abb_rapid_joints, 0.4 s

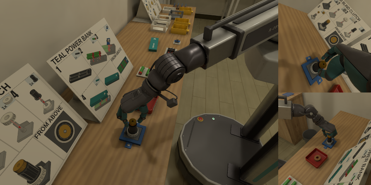R joints -53 78 83 -15 -43 23, 464 520 882, 1 0 -100, 80 60 1, 33, tips 15 23 122, 24 71 123, 6 72 123, -8 32 78, -19 32 70. Torso joints 697. Camera 295 843 1358, 30 -67 -68, -91 -42 1
MoveAbsJ [-52.9,78.3,83.0,-14.6,-42.9,23.1], vmax, fine, tool0;
g_MoveTo 33.2;
Set_thumb [14.9,23.3,122.3];
Set_index [23.6,71.3,123.2];
Set_middle [6.1,71.7,122.9];
Set_ring [-8.4,31.6,78.1];
Set_little [-18.5,32.2,70.2];
Set_torso [696.8];

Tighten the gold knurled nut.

MoveAbsJ [-52.8,78.2,82.4,-14.3,-42.6,22.9], vmax, fine, tool0;
g_MoveTo 20.5;
Set_thumb [15.0,31.1,122.3];
Set_index [23.6,64.0,123.2];
Set_middle [6.1,65.0,122.9];
Set_ring [-8.4,31.5,77.5];
Set_little [-17.9,32.5,70.2];
